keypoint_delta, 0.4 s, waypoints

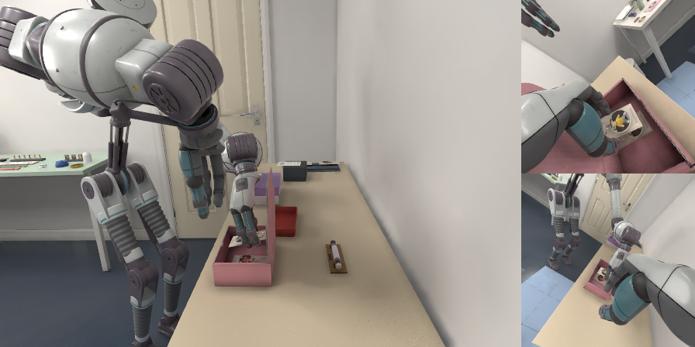R -114 226 583, 0 100 0, 9 0 100, 32, tips 21 32 153, 30 84 155, 6 84 154. L -46 427 833, 23 97 -2, 9 0 100, 55, tips 22 -18 153, 30 -92 154, 6 -94 154. Base. Camera 1295, -2 29 96, 100 6 0

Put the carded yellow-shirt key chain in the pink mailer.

R500499501499500494502500503t500500500i500500500m500500500 L501546501498500486501500514t500494500i500502500m500501500 B500500500
